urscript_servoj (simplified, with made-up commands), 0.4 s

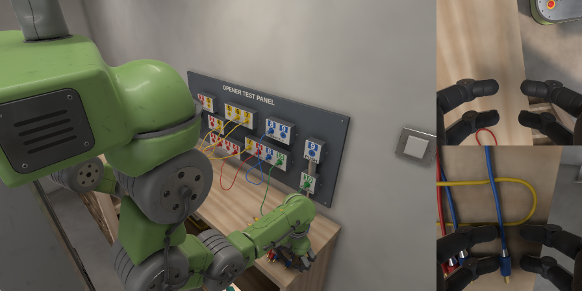R joints 1 -19 56 50 150 100 -130, 474 -204 2, 6 1 -100, 14 -99 0, 21, tips 18 -19 131, 18 18 131, -18 18 131, -18 -18 131. L joints 20 -25 55 76 130 135 100, 410 315 99, 0 0 -100, -99 17 0, 21, tips 19 18 131, 18 -18 130, -18 -18 131, -18 18 131. Torso joints 773. Base. Camera -51 -495 805, 54 67 -51, 76 -65 -6
right: servoj([0.0252, -0.3304, 0.9748, 0.8695, 2.6153, 1.7480, -2.2736])
right: rq_move(212)
right: set_thumb([0.018, -0.019, 0.131])
right: set_index([0.018, 0.018, 0.131])
right: set_middle([-0.018, 0.018, 0.131])
right: set_ring([-0.018, -0.018, 0.131])
left: servoj([0.3465, -0.4332, 0.9640, 1.3263, 2.2649, 2.3577, 1.7461])
left: rq_move(213)
left: set_thumb([0.019, 0.018, 0.131])
left: set_index([0.018, -0.018, 0.130])
left: set_middle([-0.018, -0.018, 0.131])
left: set_ring([-0.018, 0.018, 0.131])
set_torso([0.773])
set_base([0.000, 0.000, 0.0000])

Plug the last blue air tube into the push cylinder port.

right: servoj([0.0454, -0.3158, 0.9598, 0.8574, 2.6231, 1.7309, -2.2861])
right: set_index([0.018, 0.019, 0.131])
left: servoj([0.3456, -0.4326, 0.9640, 1.3257, 2.2643, 2.3581, 1.7467])
left: set_index([0.018, -0.019, 0.130])
left: set_middle([-0.018, -0.018, 0.130])
set_base([0.000, 0.000, -0.0003])
